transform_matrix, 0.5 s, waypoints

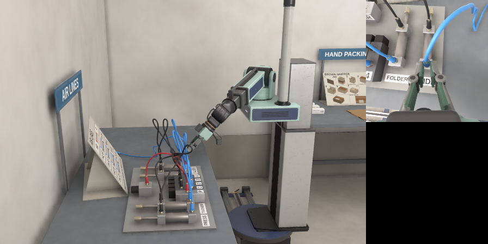R 506 474 939, 68 9 -73, 12 -99 0, 11. Base. Camera 632 2211 1591, -5 -96 -28, -100 6 -1
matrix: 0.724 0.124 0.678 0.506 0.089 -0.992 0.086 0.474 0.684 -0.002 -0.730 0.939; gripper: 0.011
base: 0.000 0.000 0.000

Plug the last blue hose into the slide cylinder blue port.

matrix: 0.703 0.146 0.696 0.521 0.104 -0.989 0.102 0.479 0.704 0.000 -0.711 0.919; gripper: 0.000
